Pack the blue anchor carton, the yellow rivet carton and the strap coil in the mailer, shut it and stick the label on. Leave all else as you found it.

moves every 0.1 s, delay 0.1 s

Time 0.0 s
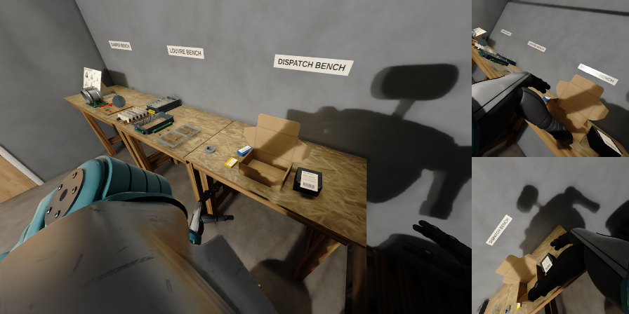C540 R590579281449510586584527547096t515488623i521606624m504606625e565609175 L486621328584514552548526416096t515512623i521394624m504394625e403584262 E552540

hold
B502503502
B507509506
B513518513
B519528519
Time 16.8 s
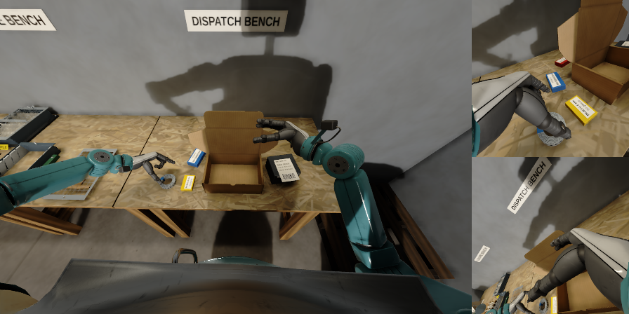C551 R514574334402510517519527595096t515488623i521606624m504606625e579604246 L421637338553584486474500403062t515506625i515400626m506456574e374562262 E502551

L490516499
L497515500
hold
hold
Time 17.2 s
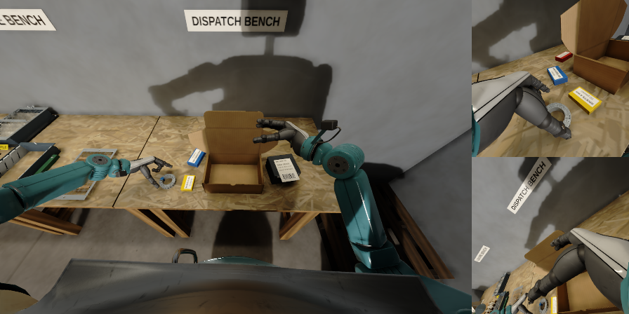C551 R514575334402510517519527595096t515488623i521606624m504606625e579604246 L418642338552584485473500404062t515506625i515401626m506456574e376566262 E502551

hold
hold
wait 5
L500508500t500496500i500502500
L500517500
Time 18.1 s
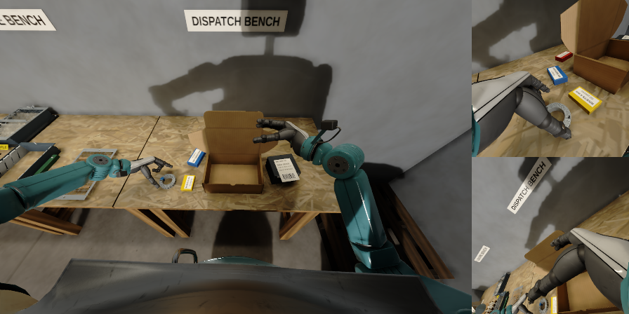C551 R514574334402510517519527595096t515488623i521606624m504606625e579604246 L418645338552584485473500404059t515503625i515402626m506456574e377566263 E502551

L501521500i500502500
L501519500t500497499i500503499
L500516500t500497500
L500512500t500496500i500503500
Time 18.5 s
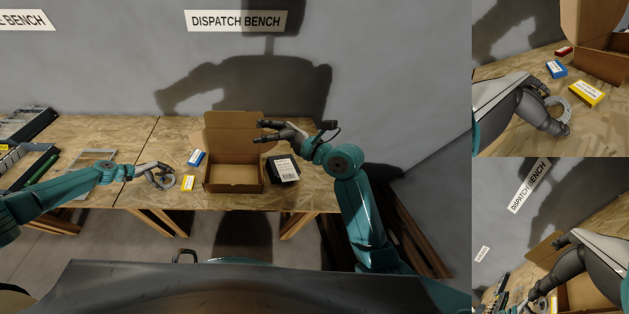C551 R514575334402510517519527594096t515488623i521606624m504606625e579604246 L419652338552584485473500404054t515500624i515406625m506456574e381572264 E502551

L500506500t500495500i500505500
Li500506500
L500500500t500496500
Lt500501500i500505500
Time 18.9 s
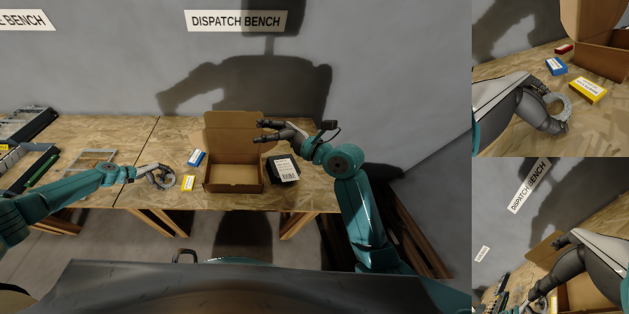C551 R514575334402510517519527595096t515488623i521606624m504606625e579604246 L419653338552584485473500404047t516497624i515413625m506456574e382573264 E502551

Li500505500
Lt500494500i500506500m500500499
Lt500487500i501510500m500500497
Lt500481500i501515500
Lm500500497
L500499500t501483499i501517499m500500497
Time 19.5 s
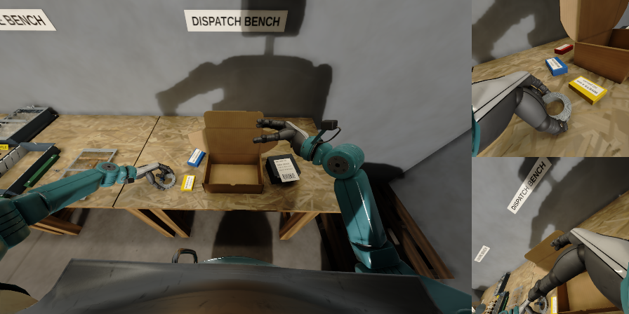C551 R514574334402510517519527595096t515488623i521606624m504606625e579604246 L419653338552584485473500404044t515494625i515414626m506456571e382573264 E502551

L500492500m500500497e495491501
L500483500m500500497
L499476501
L500475500m500500497
